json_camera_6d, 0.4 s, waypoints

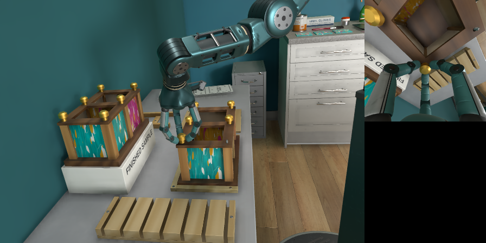R -3 40 824, 11 91 40, 16 38 -91, 24, tips 0 -21 152, 17 10 151, -17 10 151. Base. Camera 525, -11 -91 -40
{"arm": {"position": [-0.003, 0.040, 0.824], "rotation": [0.981, -0.165, 0.104, 0.161, 0.383, -0.910], "gripper": 0.024, "thumb": [0.000, -0.021, 0.152], "index": [0.017, 0.010, 0.151], "middle": [-0.017, 0.010, 0.151]}, "base": [0.000, 0.000, 0.000]}

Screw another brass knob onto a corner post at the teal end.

{"arm": {"position": [-0.002, 0.039, 0.825], "rotation": [0.479, -0.409, 0.776, 0.870, 0.105, -0.482], "gripper": 0.027, "thumb": [0.000, -0.023, 0.152], "index": [0.017, 0.010, 0.151], "middle": [-0.018, 0.010, 0.151]}, "base": [0.000, 0.000, 0.000]}
